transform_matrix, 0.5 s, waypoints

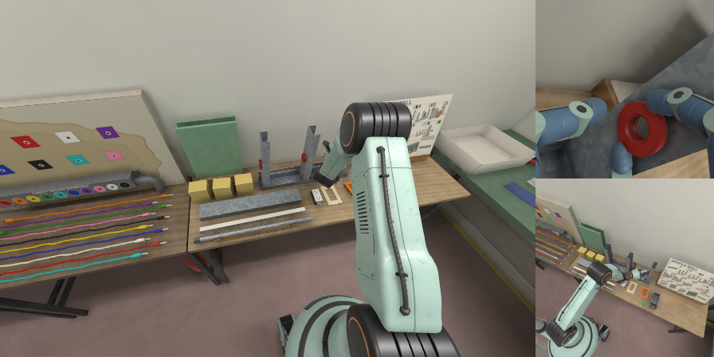R 631 -284 150, 70 -67 -26, -63 -75 22, 40, tips 0 -24 145, 27 12 146, -27 12 146. Base. Head -12 50. Camera 45 194 759, 63 -13 -77, -21 -98 0
matrix: 0.342 -0.629 0.698 0.631 -0.010 -0.745 -0.667 -0.284 0.939 0.221 -0.262 0.150; gripper: 0.040; thumb: 0.000 -0.024 0.145; index: 0.027 0.012 0.146; middle: -0.027 0.012 0.146
base: 0.000 0.000 0.000
head: -0.208 0.874

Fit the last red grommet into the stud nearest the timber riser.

matrix: 0.342 -0.629 0.698 0.633 -0.010 -0.745 -0.667 -0.282 0.939 0.221 -0.261 0.150; gripper: 0.049; thumb: 0.000 -0.034 0.146; index: 0.030 0.017 0.147; middle: -0.029 0.017 0.147
